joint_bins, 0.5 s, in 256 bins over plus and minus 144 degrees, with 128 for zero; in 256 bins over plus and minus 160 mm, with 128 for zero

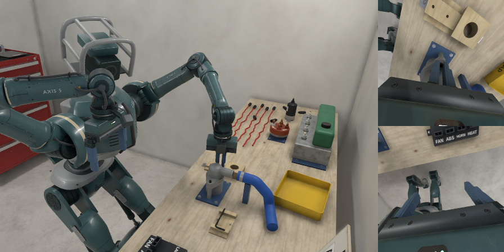R joints 8 132 28 122 144 -93 41, 270 -265 1060, 0 0 -100, 0 -100 0, 110. L joints 128 18 -133 92 -52 65 155, 482 104 873, 1 0 -100, 97 24 1, 9. Torso joints 247. Base. Camera 735 -789 1480, -36 83 -43, 91 41 3

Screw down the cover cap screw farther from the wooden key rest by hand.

128 128 128 128 128 128 128 255 124 131 134 128 122 132 94 0 128 128 128 128
